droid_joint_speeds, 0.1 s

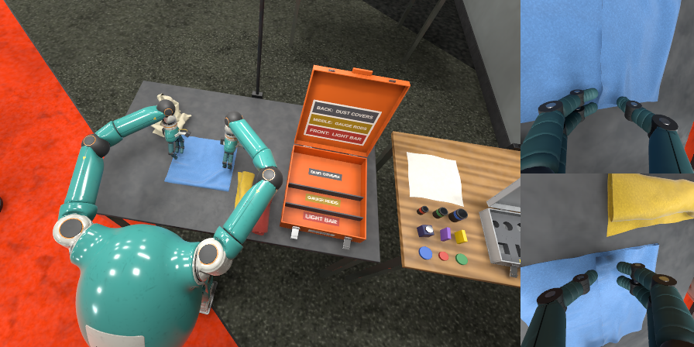R joints 123 58 -83 74 116 -99 -137, 551 -172 45, -32 7 -94, -95 -2 32, 27, tips 0 -22 146, 12 21 146, -12 21 147. L joints 120 44 -74 67 -70 102 -128, 556 74 41, -32 -8 -94, -95 2 32, 26, tips 0 22 145, 12 -21 146, -12 -21 146. Torso joints 318. Base. Camera -39 -367 1124, 46 3 -89, 17 -99 5

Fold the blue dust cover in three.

[0.13, 0.22, 0.14, 0.41, -0.13, 0.05, 0.25, 0.79, 0.000, 0.000, 0.000, 0.000, 0.000, 0.000, 0.000, 0.000, 0.000, 0.15, 0.19, 0.05, 0.40, -0.04, -0.05, 0.29, 0.79, 0.000, 0.000, 0.000, 0.000, 0.000, 0.000, 0.000, 0.000, 0.000, -0.012, 0.000, 0.000, 0.00]
